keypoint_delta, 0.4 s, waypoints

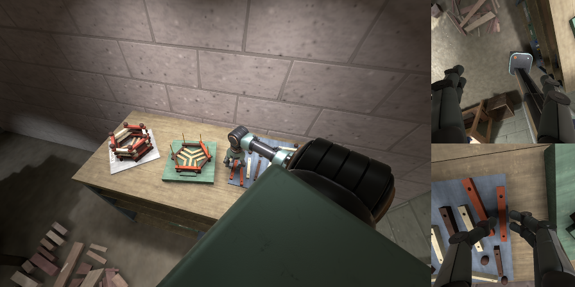R 97 758 477, 0 100 0, -95 0 32, 21, tips 0 -20 145, 12 18 146, -12 18 146. L -481 241 -94, 0 100 0, 71 0 71, 126, tips 0 75 145, 12 -74 147, -12 -74 147. Base. Head -45 50. Camera 1683, 0 77 64, 100 0 0

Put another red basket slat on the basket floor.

R502527499504501499496501502t500500500i500500500m500500500 B500500500 E501500
